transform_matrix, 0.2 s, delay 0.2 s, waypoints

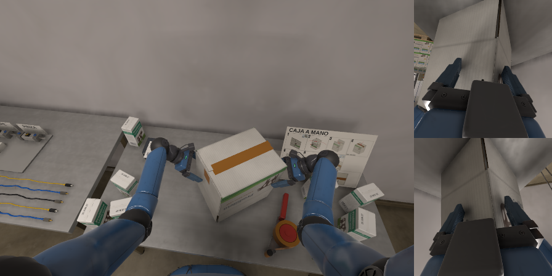R 518 -302 190, 9 71 -70, -99 11 -1, 94. L 544 31 188, -8 -71 -70, 99 -11 0, 94. Base. Head 0 52. Camera 105 -1 975, 62 0 -78, 0 -100 0
right matrix: -0.068 -0.994 0.085 0.518 -0.692 0.108 0.714 -0.302 -0.719 -0.010 -0.695 0.190; gripper: 0.094
left matrix: 0.078 0.994 -0.076 0.544 0.697 -0.109 -0.708 0.031 -0.713 0.002 -0.702 0.188; gripper: 0.094
base: 0.000 0.000 0.000
head: 0.001 0.900

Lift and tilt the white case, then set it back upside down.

right matrix: -0.060 -0.996 0.068 0.515 -0.692 0.091 0.716 -0.298 -0.719 -0.004 -0.695 0.181
left matrix: 0.065 0.996 -0.060 0.546 0.691 -0.089 -0.717 0.025 -0.720 0.005 -0.694 0.181
base: 0.000 0.000 0.001
